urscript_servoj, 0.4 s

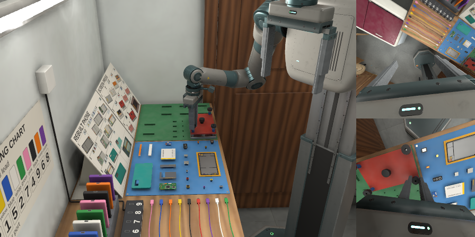R joints -30 25 33 126 -143 107 52, 228 -509 68, 0 0 -100, 88 48 0, 25. L joints 116 37 -88 112 -64 98 -103, 500 153 562, 0 0 -100, 0 -100 0, 128. Torso joints 938. Base. Camera 1152 577 843, -54 -70 -46, -79 62 -2
servoj([-0.5209, 0.4327, 0.5814, 2.1988, -2.4936, 1.8642, 0.9068]) # right
rq_move(206) # right
servoj([2.0211, 0.6430, -1.5323, 1.9538, -1.1175, 1.7151, -1.7896]) # left
rq_move(0) # left
set_torso([0.938])
set_base([0.000, 0.000, 0.0000])

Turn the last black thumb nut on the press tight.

servoj([-0.4544, 0.3398, 0.6452, 2.1946, -2.5695, 1.9352, 1.6964]) # right
rq_move(214) # right
servoj([2.0206, 0.6434, -1.5324, 1.9565, -1.1182, 1.7136, -1.7876]) # left
set_torso([0.939])
set_base([0.000, 0.000, -0.0005])
